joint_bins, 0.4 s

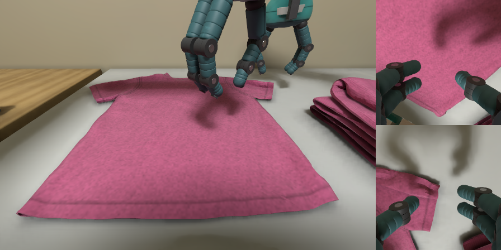R joints 126 52 -117 77 113 -68 144, 594 -221 58, 0 -12 -99, -21 -97 12, 45, tips 0 -32 145, 12 30 147, -12 30 147. L joints 105 28 -66 100 -91 98 39, 399 -52 90, -5 2 -100, 57 -82 -5, 40, tips 0 29 146, 12 -28 146, -12 -28 147. Torso joints 412. Base. Head 0 34. Camera 188 0 159, 83 0 -56, 0 -100 0

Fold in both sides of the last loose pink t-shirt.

124 127 132 123 134 131 137 92 128 128 128 128 128 128 128 128 128 136 90 118 118 126 129 110 81 128 128 128 128 128 128 128 128 128 128 128 128 128 128 128
